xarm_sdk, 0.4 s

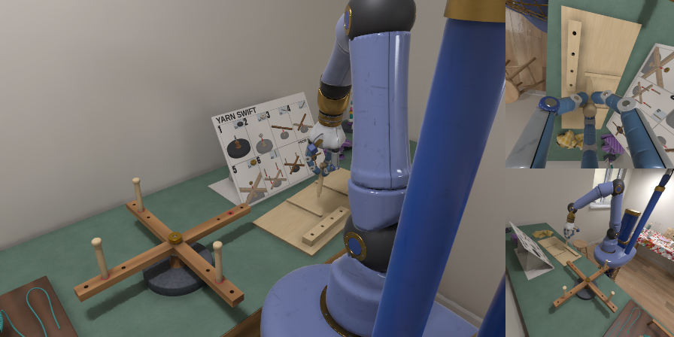R 374 -246 1000, 11 -9 -99, 96 -23 13, 7, tips 0 -11 145, 10 5 146, -10 6 146. Base. Camera -168 472 1471, 67 -58 -47, -65 -76 1
arm.set_servo_cartesian([373.8, -246.0, 999.9, 172.6, 3.3, 76.0])
arm.set_gripper_position(43)
arm.move_thumb(0.0, -11.5, 145.0)
arm.move_index(9.9, 5.4, 145.6)
arm.move_middle(-10.3, 6.1, 146.0)
base.move(0.0, 0.0, 0.0)

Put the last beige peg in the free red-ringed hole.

arm.set_servo_cartesian([412.8, -158.2, 1011.2, 164.0, 2.5, 75.9])
arm.set_gripper_position(126)
arm.move_thumb(0.0, 10.8, 130.4)
arm.move_index(-19.8, -11.6, 120.8)
arm.move_middle(19.7, -11.5, 121.0)
